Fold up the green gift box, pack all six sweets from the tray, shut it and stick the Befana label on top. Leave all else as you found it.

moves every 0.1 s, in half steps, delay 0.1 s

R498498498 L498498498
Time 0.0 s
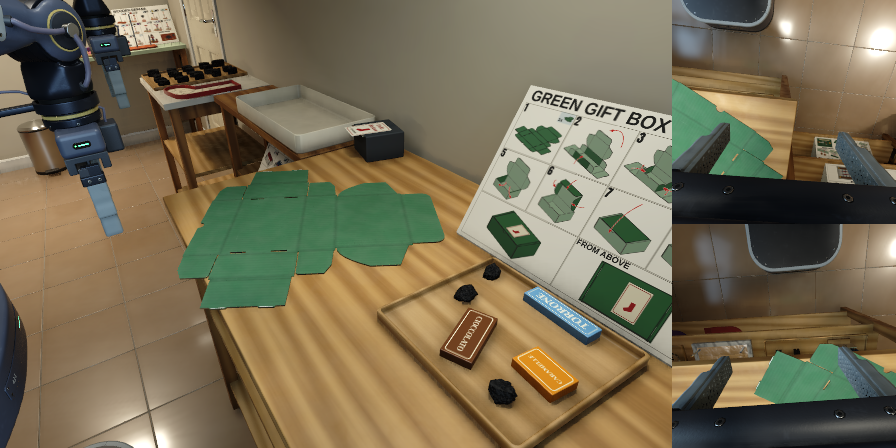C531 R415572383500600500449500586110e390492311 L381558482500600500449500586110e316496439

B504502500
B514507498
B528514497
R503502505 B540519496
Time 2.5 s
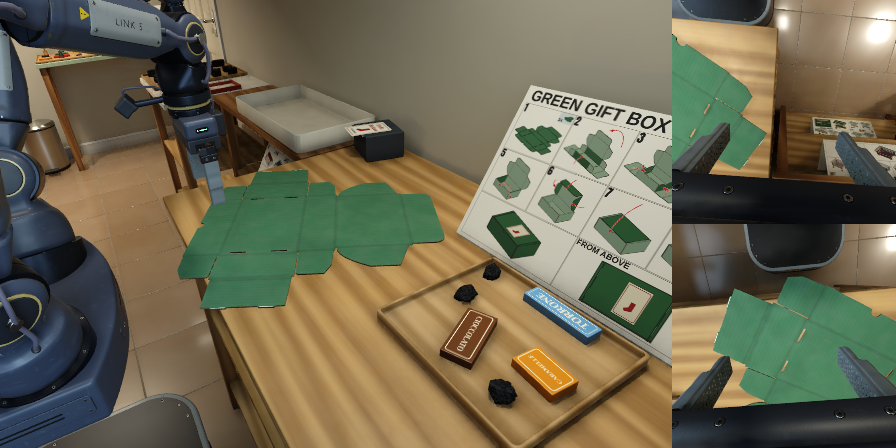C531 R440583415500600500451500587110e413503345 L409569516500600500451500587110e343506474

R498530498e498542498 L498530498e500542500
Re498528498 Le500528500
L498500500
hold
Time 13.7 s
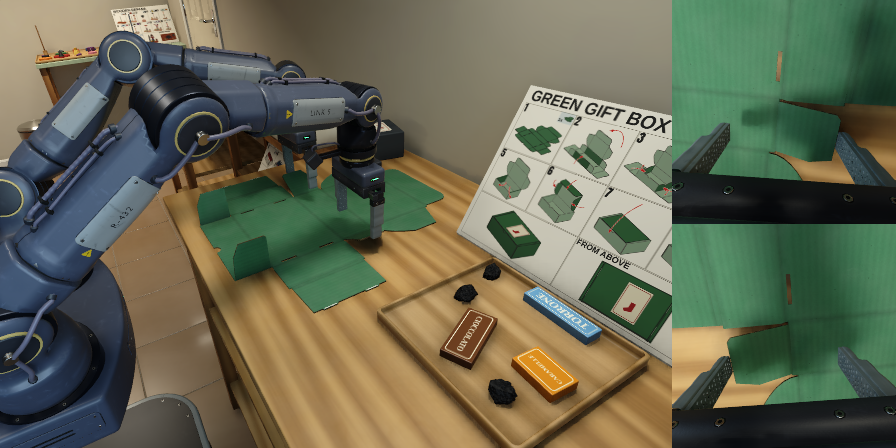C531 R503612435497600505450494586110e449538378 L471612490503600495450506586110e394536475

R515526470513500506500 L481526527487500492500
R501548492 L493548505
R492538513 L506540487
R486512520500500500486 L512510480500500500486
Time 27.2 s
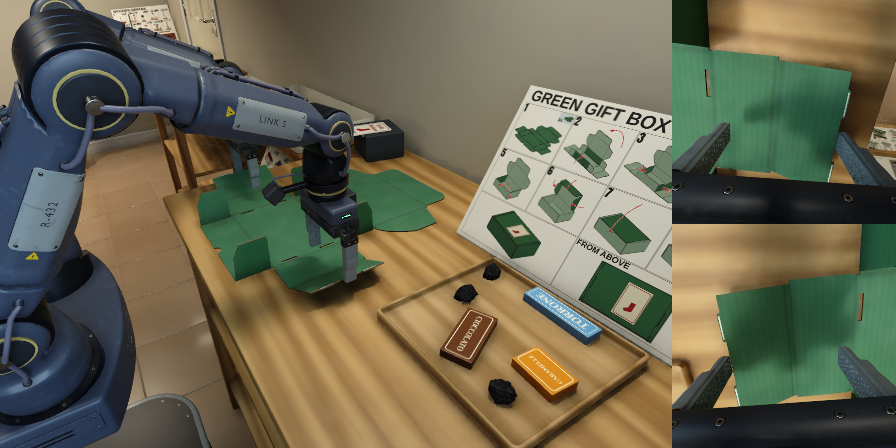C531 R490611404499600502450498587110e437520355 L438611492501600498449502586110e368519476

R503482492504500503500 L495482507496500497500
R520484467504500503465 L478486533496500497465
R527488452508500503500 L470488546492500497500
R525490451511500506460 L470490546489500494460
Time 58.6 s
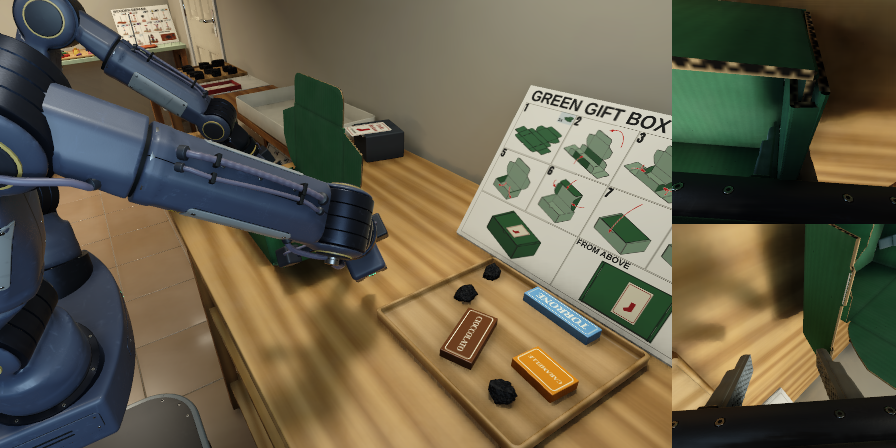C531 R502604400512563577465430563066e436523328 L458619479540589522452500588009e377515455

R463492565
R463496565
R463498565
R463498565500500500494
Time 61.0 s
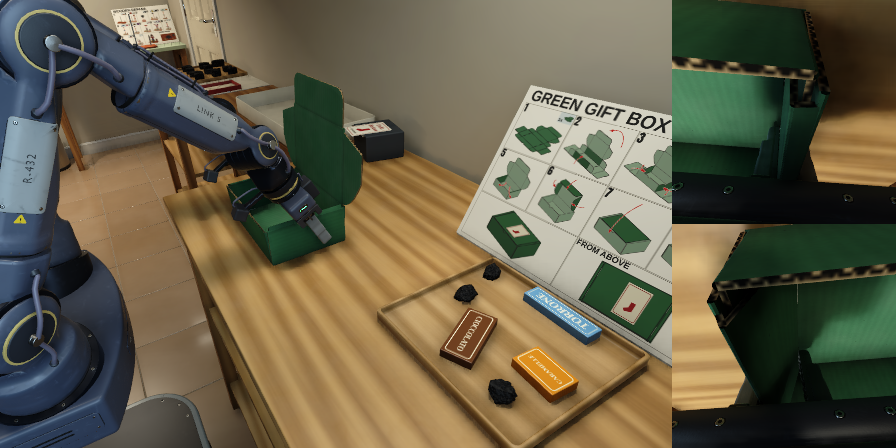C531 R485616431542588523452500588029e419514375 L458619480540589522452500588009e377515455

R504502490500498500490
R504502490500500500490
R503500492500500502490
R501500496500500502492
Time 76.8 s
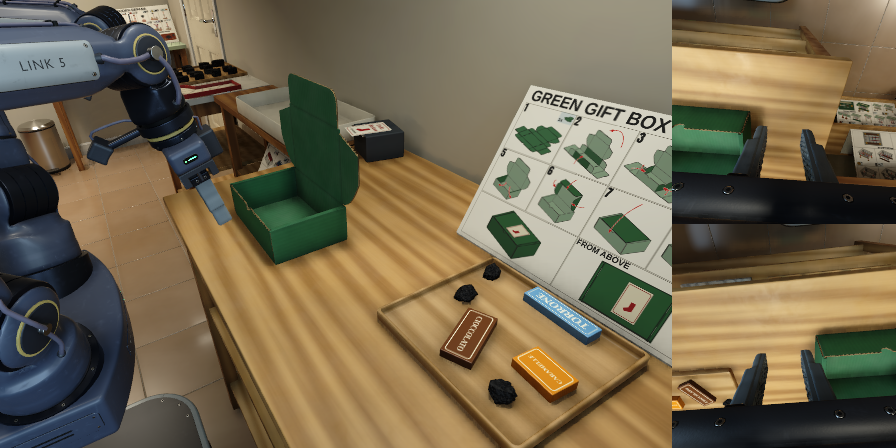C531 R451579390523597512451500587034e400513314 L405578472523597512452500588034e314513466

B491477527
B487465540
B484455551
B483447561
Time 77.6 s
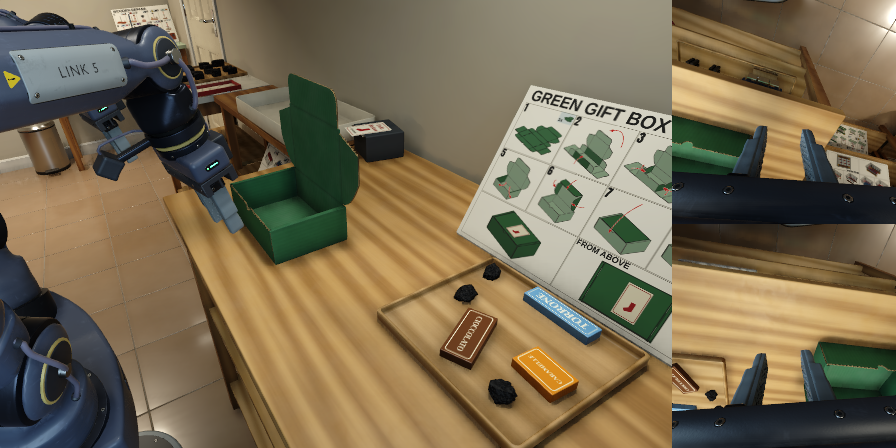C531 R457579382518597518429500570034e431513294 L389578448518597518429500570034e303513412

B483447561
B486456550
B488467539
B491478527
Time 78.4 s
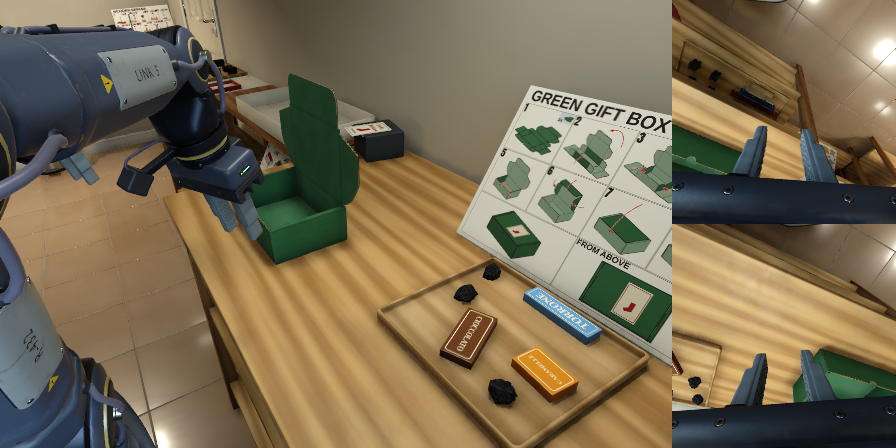C531 R462579378514597522416500554034e451513287 L382579429514597522416500555034e305513381

hold
hold
hold
R548516490498500502532
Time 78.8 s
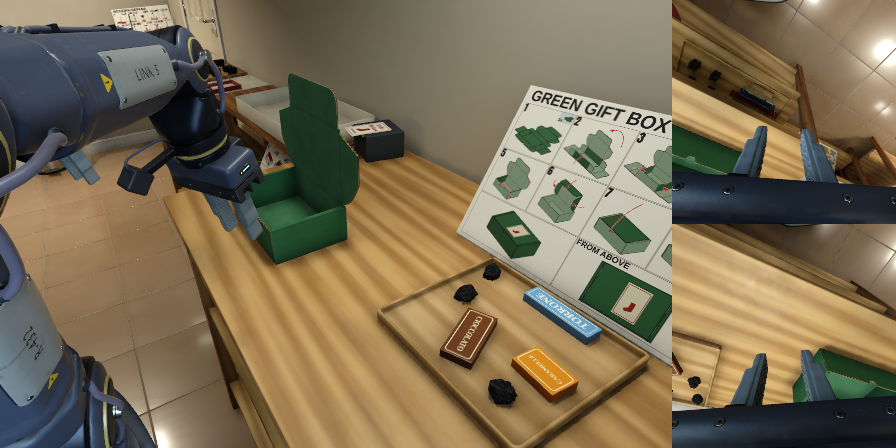C531 R462579378514597522416500554034e451513287 L382578429514597522416500555034e305513381

R599534480493502503500
R624542475491504507500
R618540476491502507500
R620540474491502507500
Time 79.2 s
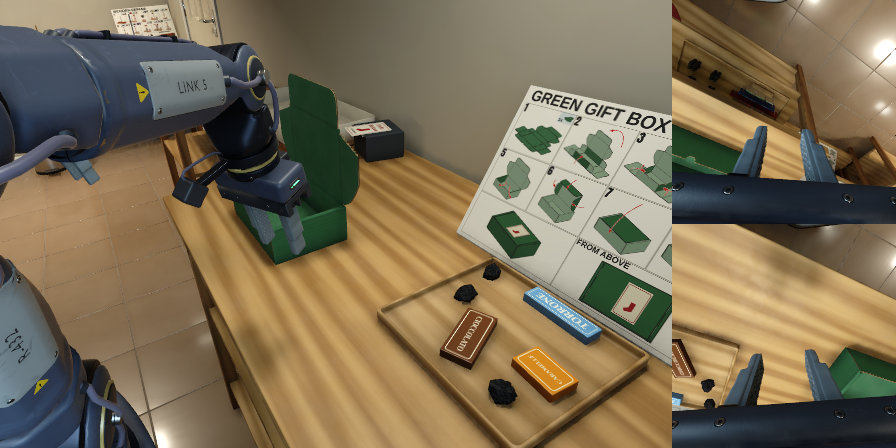C531 R482586374511598517417500556057e449510294 L383578429514597522416500555034e305513381

R620540474489504506500
R620540474489504506500
R622542476489504506500
R622540476489504506500
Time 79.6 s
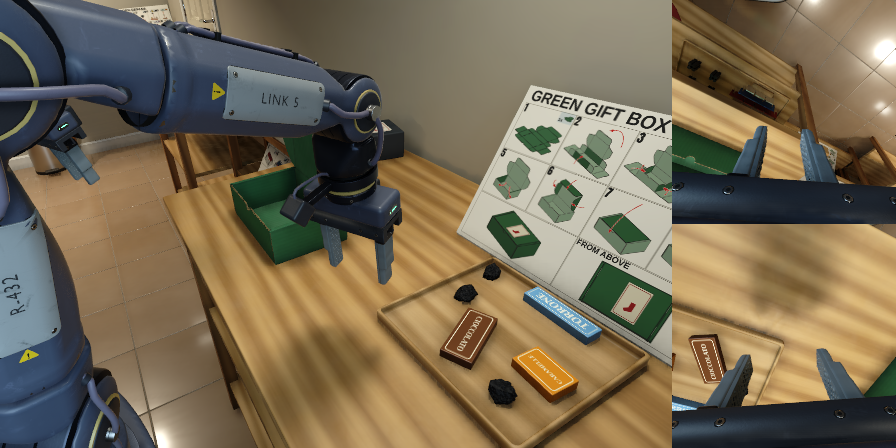C531 R504593369506599509418500557066e449508311 L382578429514597522416500555034e305513381

R620540476489502506500
R620540476491502505500
R609538478493502503500
R569524486
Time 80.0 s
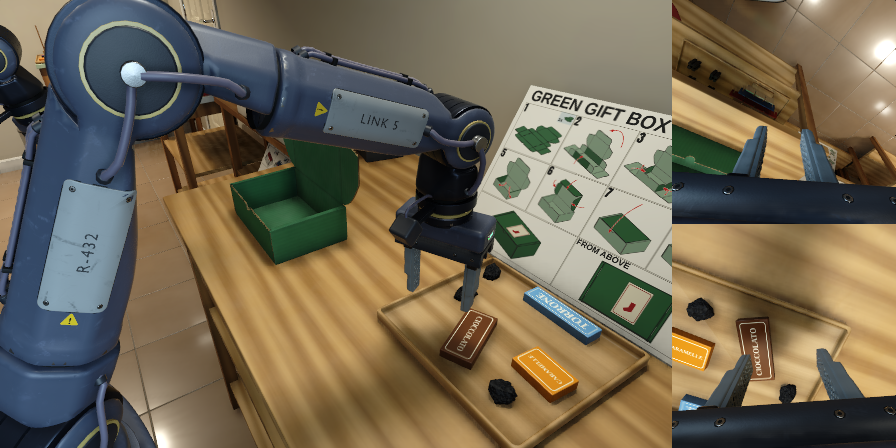C531 R533603363501600500419500559066e467520337 L383579429514597522416500555034e305513381

R523506496500500500500
hold
hold
hold
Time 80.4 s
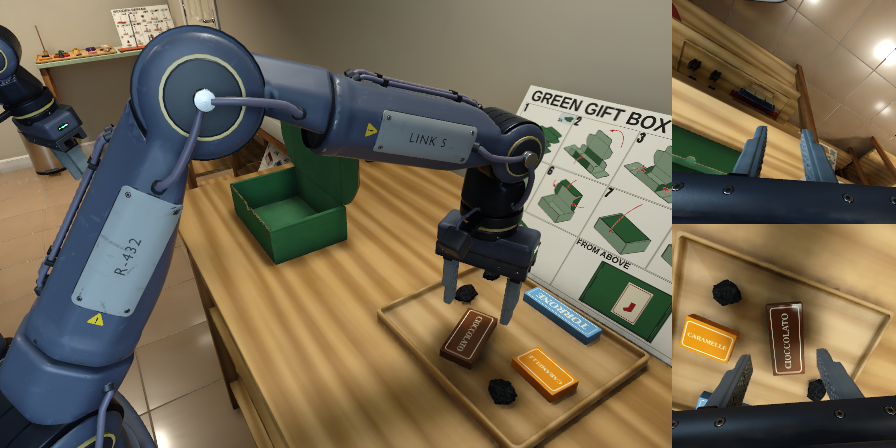C531 R539605362500600500419500559066e469522338 L383578429514597522416500555034e305513381

hold
hold
R498496502
hold
R498498500
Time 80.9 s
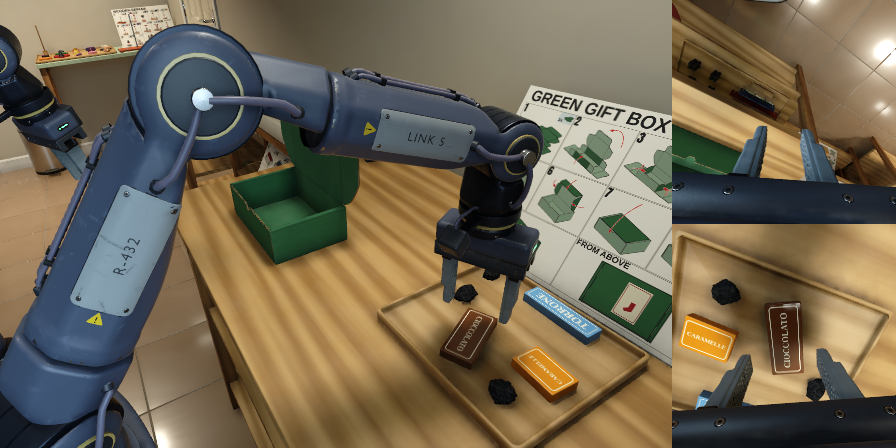C531 R539605363500600500419500559066e469522338 L383578429514597522416500555034e305513381

hold
hold
R495544495500502500500
R491584492500504500500e513516520
R493576493e513516520
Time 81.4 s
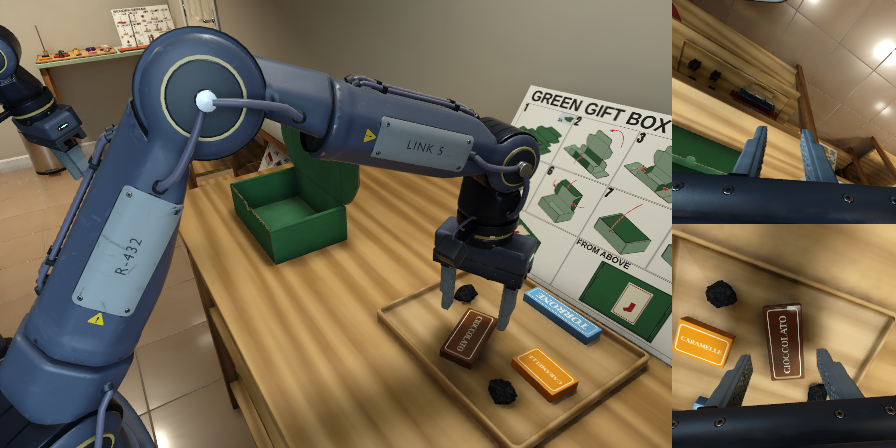C531 R538614362500600500420500560066e470523340 L383578429514597522416500555034e305513381

R497538495e507510509
R496514497e504504503
Re500502502
hold
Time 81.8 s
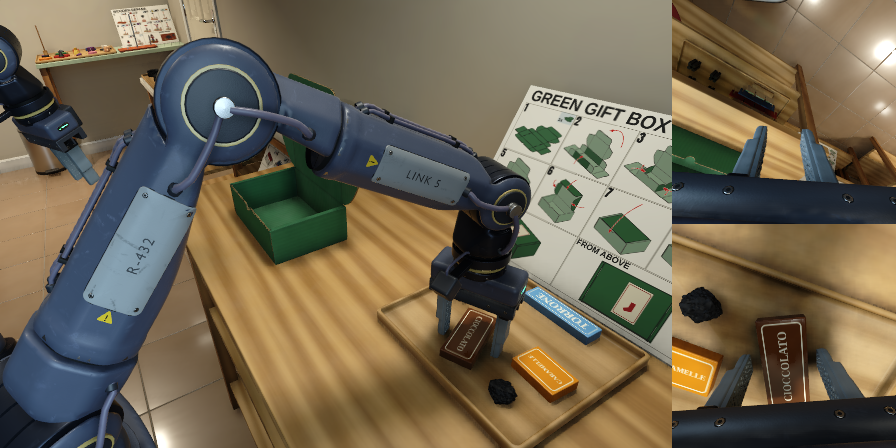C531 R538620362500600500420500560066e471525341 L383578429514597522416500555034e305513381

R500498500502500500470
hold
hold
hold
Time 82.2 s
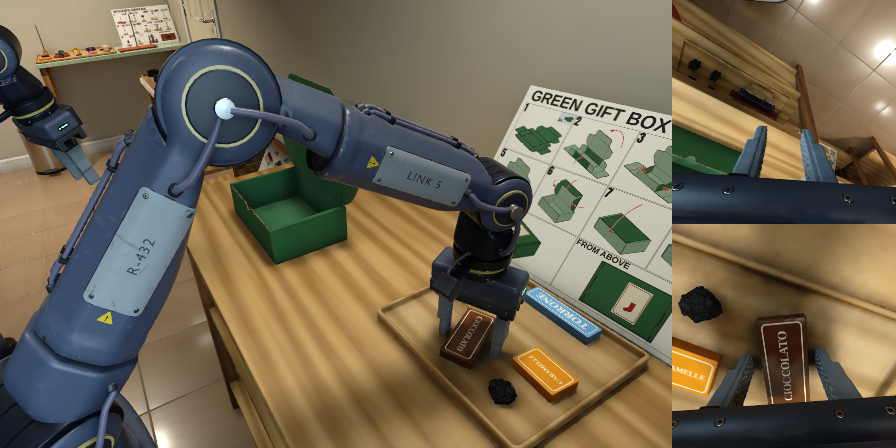C531 R538620362500600501420499560049e472525341 L383578429514597522416500555034e305513381

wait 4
R498498500500500500490
hold
R498496500
R498488498
R498476498
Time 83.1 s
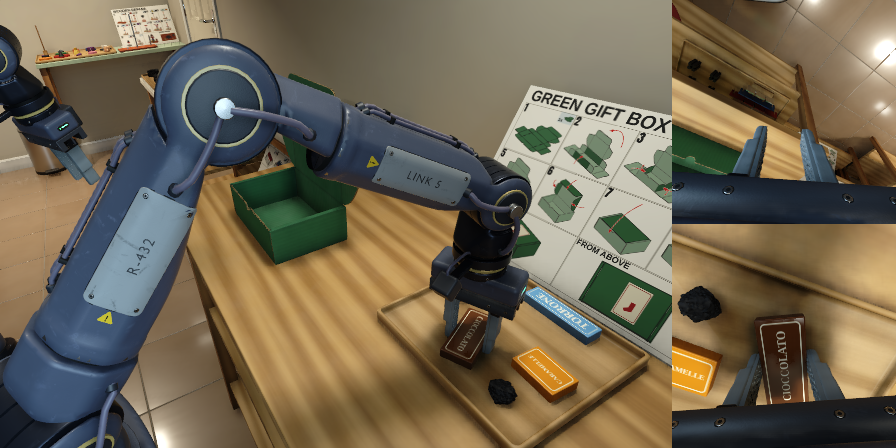C531 R538619362500600500420499560044e472525341 L383579429514597522416500555034e305513381

R498458500
R498450500
R498462498
hold
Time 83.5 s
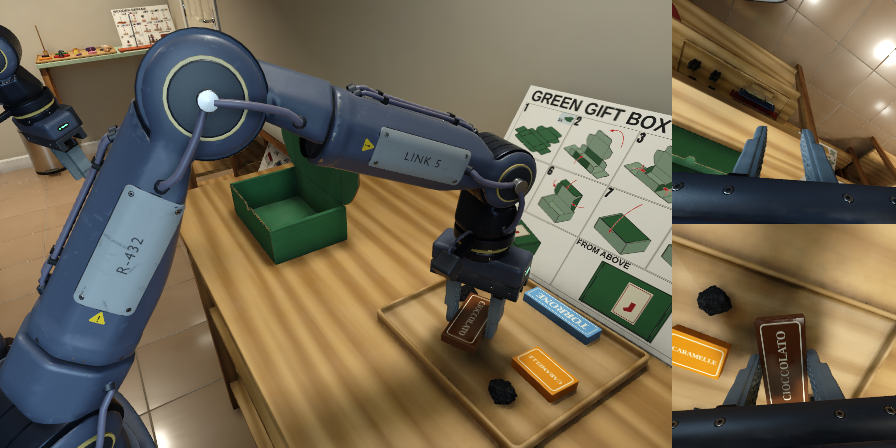C531 R538611362500600501420499560044e470523339 L383578429514597522416500555034e305513381

R500498500
hold
R495494507
R478478545500504498500
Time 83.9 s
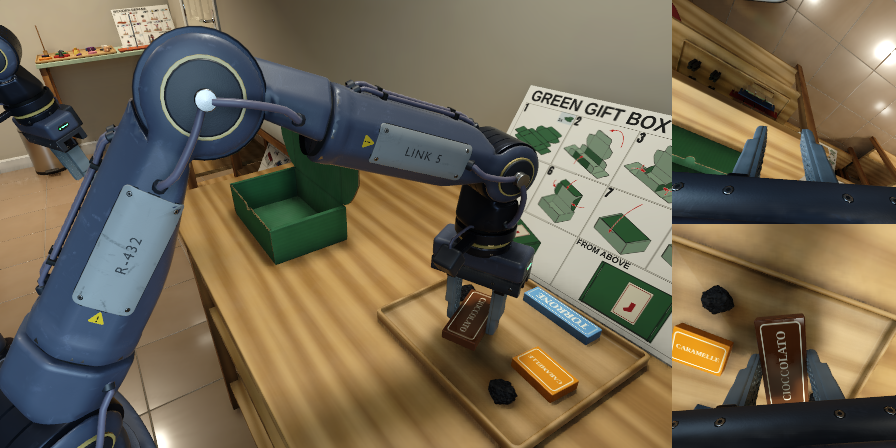C531 R538610362500600501420499560044e469522339 L383578429514597522416500555034e305513381

R455462584500506498500
R426462597500508498500
R402470585500510500500
R383470553502510500500e431462488
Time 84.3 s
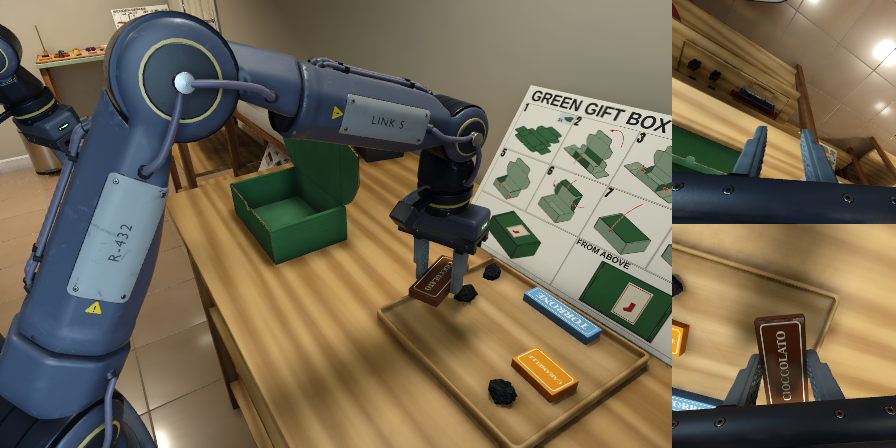C531 R524603381501600500424500565044e460518342 L383579429514597522416500555034e305513381

R376466527502510498500
R373464521502512498500
R373466529500512500500
R383474553500512500500
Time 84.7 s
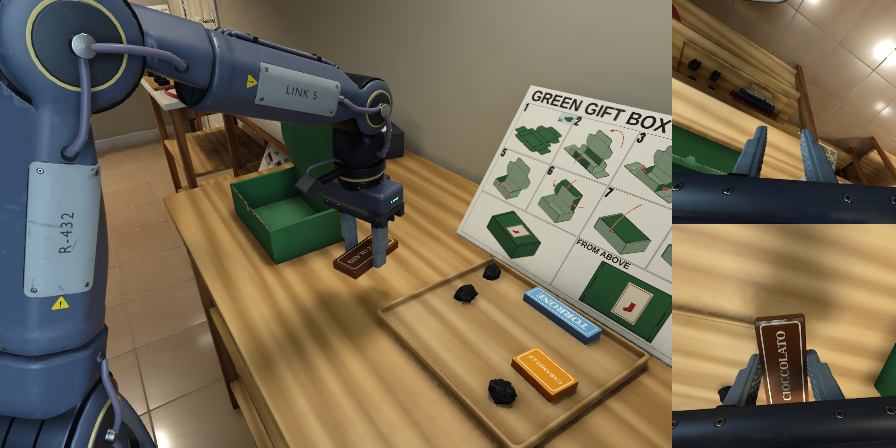C531 R497596387503600502430500571044e445509333 L382578429514597522416500555034e305513381

R399484580500514500500
R413492603502514500500
R428498611502514498500e458520580
R441506618502514498500
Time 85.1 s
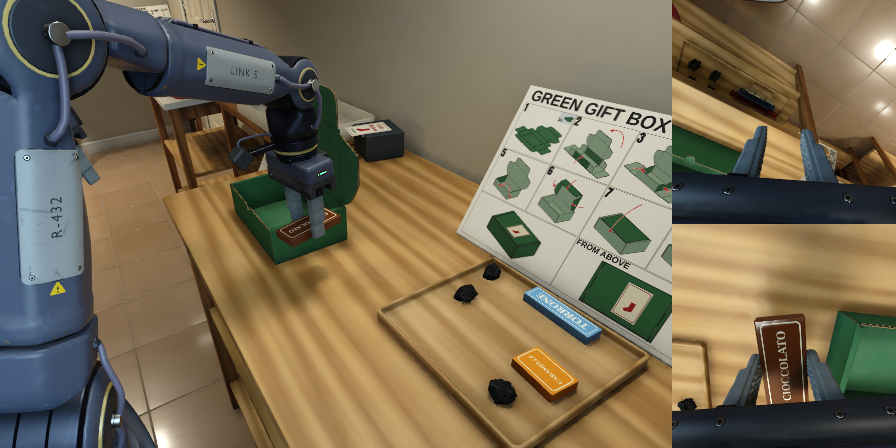C531 R478594408504600502438501578044e436511344 L383579429514597522416500555034e305513381

R450512625502512498500
R460516629504512499500
R464518628504512499500
R467522630504510499500
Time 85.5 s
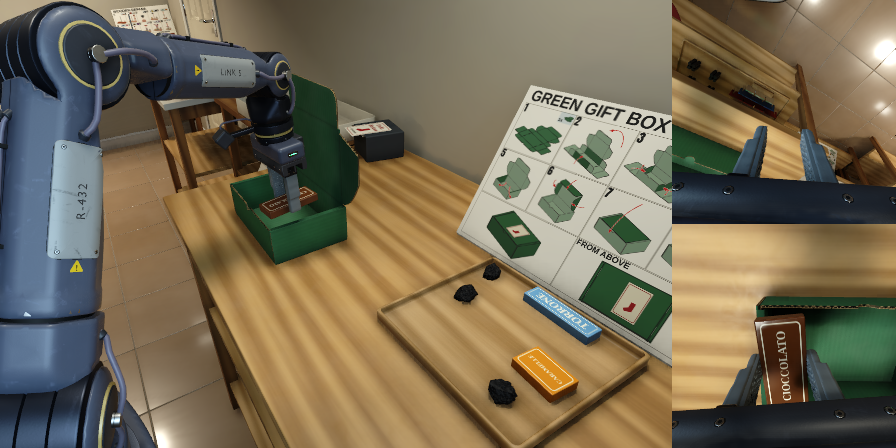C531 R469598435505600502445501584044e431522365 L382579429514597522416500555034e305513381

R472528627502510498500
R482530606502508498500
R486530591502506500500
R491528576504504501500
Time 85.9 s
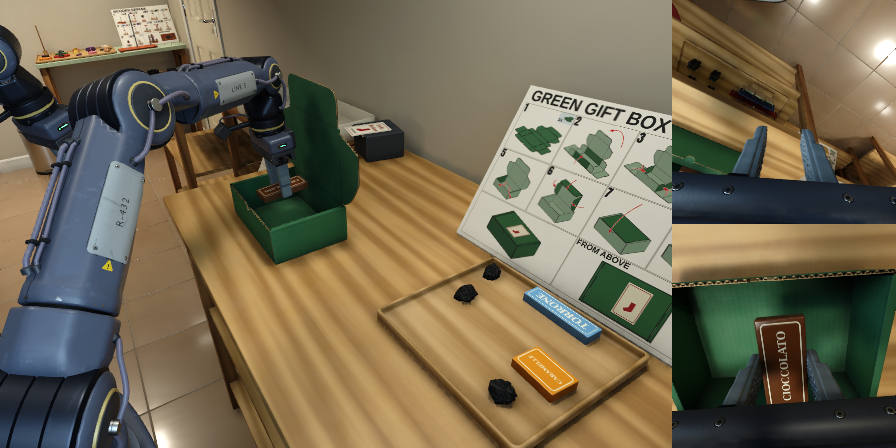C531 R464604459506600502451501587044e433543383 L382579429514597522416500555034e304513381

R493550552
R498574524
R501566506
R502538500
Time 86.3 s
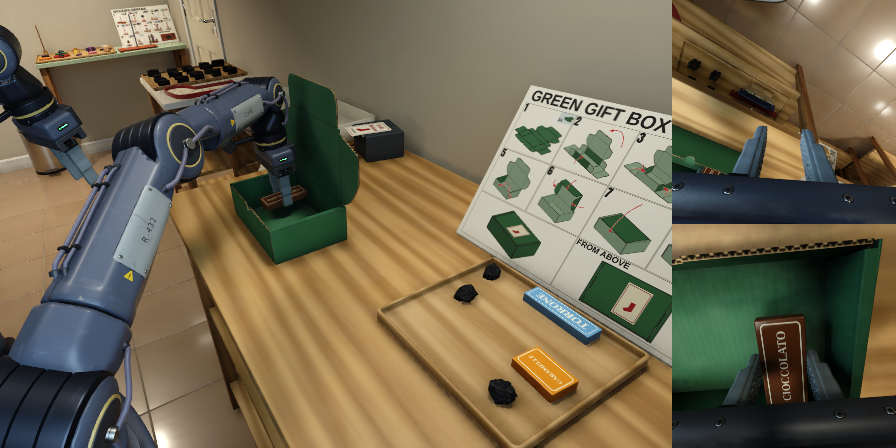C531 R463616466506600503451500587044e435553389 L382579429514597522416500555034e304513381

R500516498
R503508496500502500515
R501502496500502500511
hold
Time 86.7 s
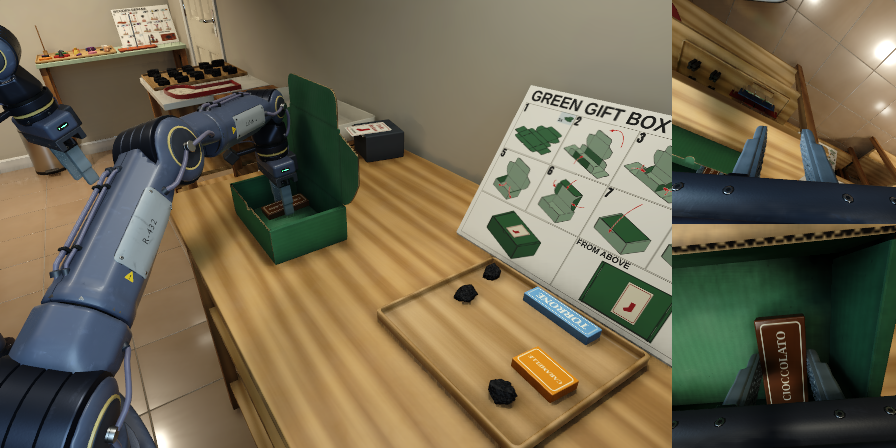C531 R463620466506600504452500588044e435555390 L382579429514597522416500555034e304513381

hold
hold
hold
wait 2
R500496498
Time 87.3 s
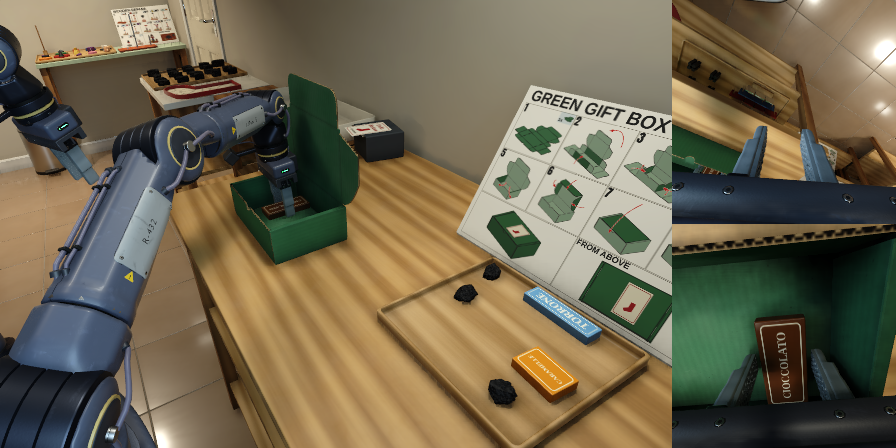C531 R463620466506600504452500588055e435555390 L382579429514597522416500555034e304513381

R500470498
R503438494500500500494
R509424469
R517430434500502500500e480410452
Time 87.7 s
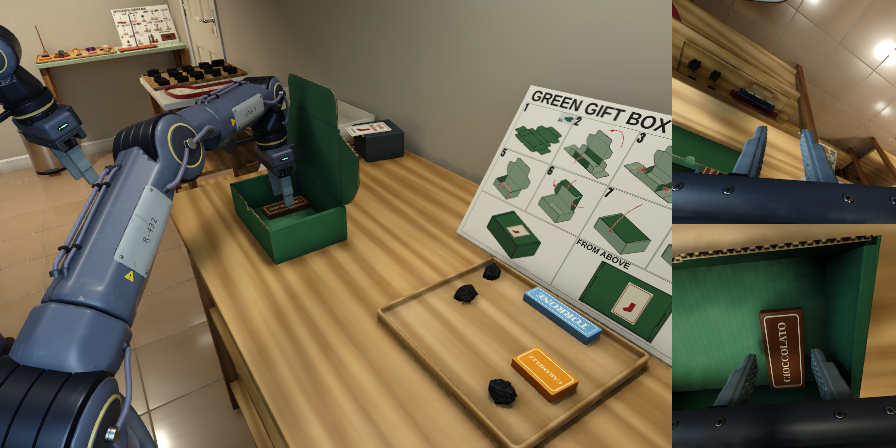C531 R464610464506600504452500588055e435550387 L382579429514597522416500555034e304513381

R526440405500508500500
R536452384500514500500
R541468377500516502500
R548474376498518502500
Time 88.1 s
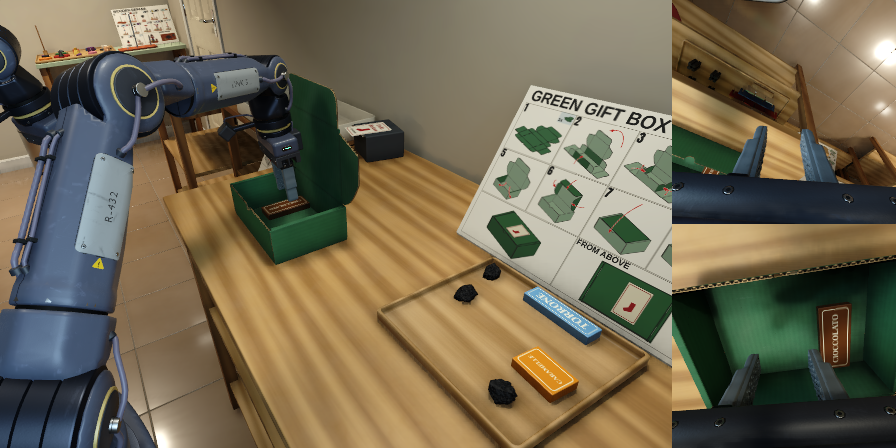C531 R470600442506600504459499591049e432527371 L382579429514597522416500555034e305513381

R554478375498522502500
R558482376498524502500
R563488381500524502500
R571492382500526502500e521470439
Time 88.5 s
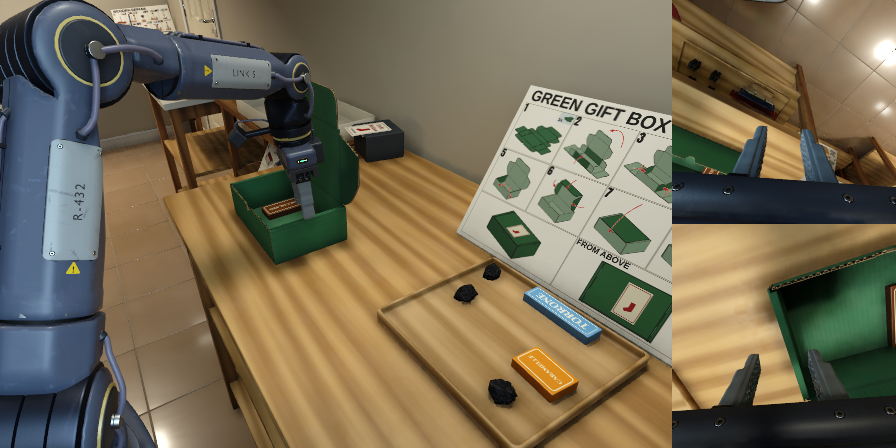C531 R482596416505600503475499597049e435515354 L382579429514597522416500555034e305513381

R574496389498526502500
R579500392498526502500
R582504399500526502500
R588510401500528502500
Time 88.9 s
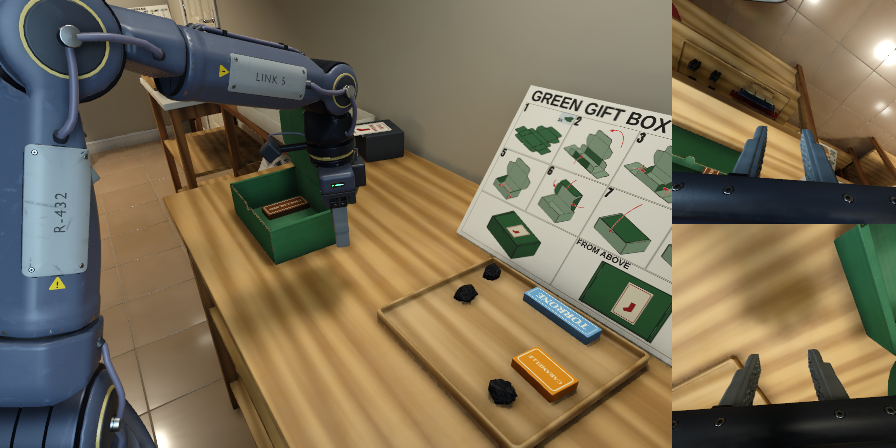C531 R499596394503600502494499600049e441512344 L382579429514597522416500555034e305513381

R592514400500528502500
R590516404500526502500
R588518403500524502500e547514500
R586520401498522502500
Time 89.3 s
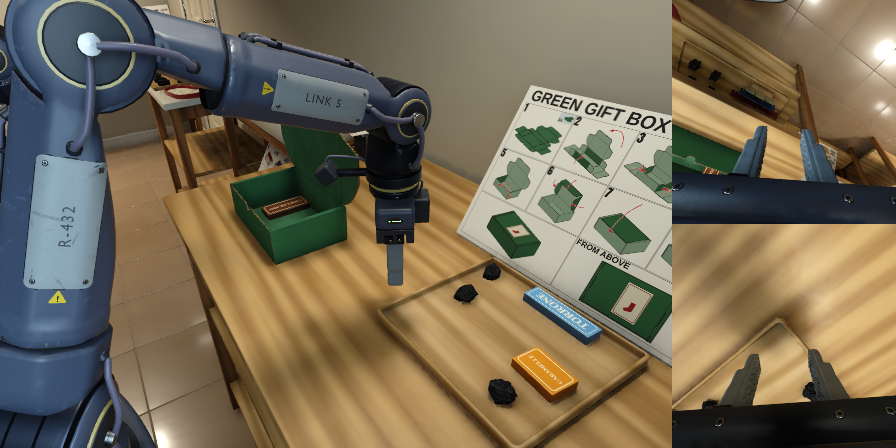C531 R518600373502600501514499599049e451514341 L383578429514597522416500555034e305513381

R583520397498522502500
R575518395500520500500
R572516391500518500500
R568512390500516500500
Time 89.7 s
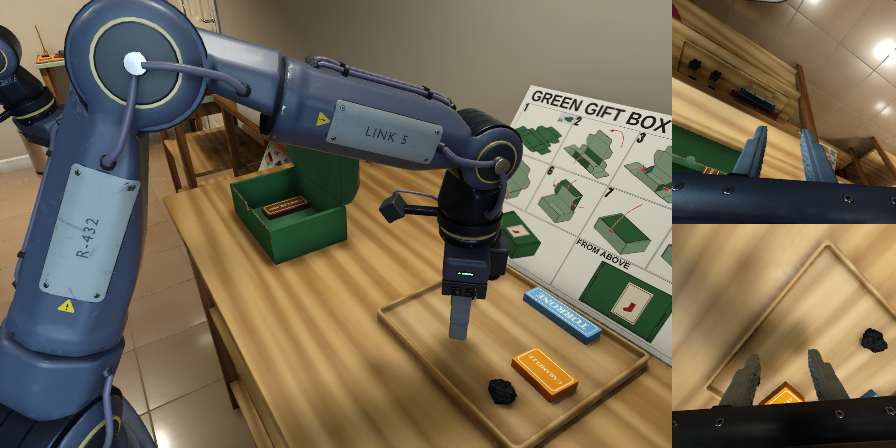C531 R535604350500600500529500596049e463518338 L383578429514597522416500555034e305513381

R552508411500512500500
R524502453
R503498492
hold
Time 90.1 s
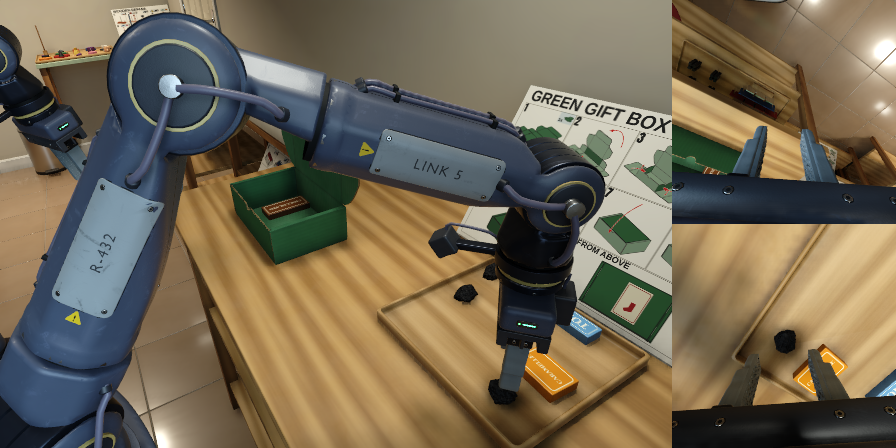C531 R542605338500600500534500594049e468521336 L383578429514597522416500555034e305513381

hold
R498542502
R497582504
R498574502
